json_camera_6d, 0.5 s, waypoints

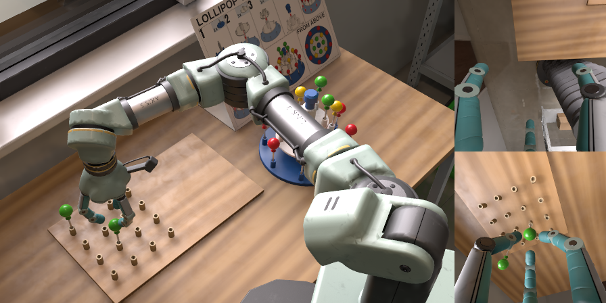R -226 123 1234, 1 66 75, -18 74 -65, 34, tips 0 -25 147, 22 13 147, -22 13 147. L -257 333 758, 1 67 74, 31 -71 64, 142, tips 0 82 147, 71 -41 147, -71 -41 147. Base. Camera 1887, 0 -67 -74
{"right": {"position": [-0.226, 0.123, 1.234], "rotation": [0.984, 0.129, -0.127, -0.180, 0.736, -0.653], "gripper": 0.034, "thumb": [0.000, -0.025, 0.147], "index": [0.022, 0.013, 0.147], "middle": [-0.022, 0.013, 0.147]}, "left": {"position": [-0.257, 0.333, 0.758], "rotation": [-0.951, -0.225, 0.211, 0.308, -0.707, 0.636], "gripper": 0.142, "thumb": [0.000, 0.082, 0.147], "index": [0.071, -0.041, 0.147], "middle": [-0.071, -0.041, 0.147]}, "base": [0.000, 0.000, 0.000]}

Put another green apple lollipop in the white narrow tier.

{"right": {"position": [-0.225, 0.142, 1.258], "rotation": [0.985, 0.124, -0.117, -0.171, 0.736, -0.655], "gripper": 0.035, "thumb": [0.000, -0.025, 0.147], "index": [0.021, 0.012, 0.146], "middle": [-0.022, 0.012, 0.147]}, "left": {"position": [-0.256, 0.332, 0.758], "rotation": [-0.951, -0.225, 0.211, 0.308, -0.708, 0.636], "gripper": 0.142, "thumb": [0.000, 0.082, 0.147], "index": [0.071, -0.041, 0.147], "middle": [-0.071, -0.041, 0.147]}, "base": [0.000, 0.000, 0.000]}
